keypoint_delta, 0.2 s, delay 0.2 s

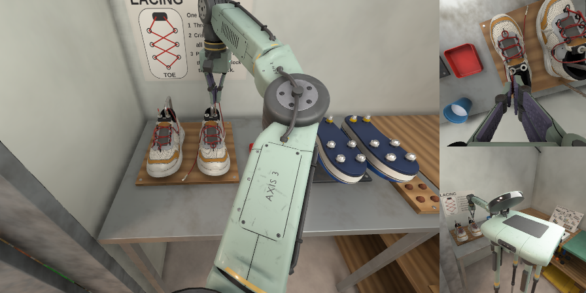R -12 309 601, 0 100 0, -96 0 27, 3. Base. Head -17 41. Camera 523, 0 66 75, 100 0 0

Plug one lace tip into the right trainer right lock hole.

R500500500496500501504500499 B500500500
